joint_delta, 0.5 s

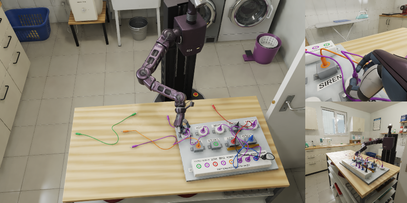R joints 68 52 -75 94 23 -63 130, 650 -267 59, 62 33 -71, 49 -87 3, 8, tips 16 24 90, 16 53 92, 5 38 53, -8 36 47, -18 35 43. Torso joints 633. Base. Camera 1384 -679 1427, -58 17 -79, 32 95 -3

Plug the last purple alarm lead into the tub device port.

R509504506505513493488501t499500500i499501500m500499508r500498507l501498506
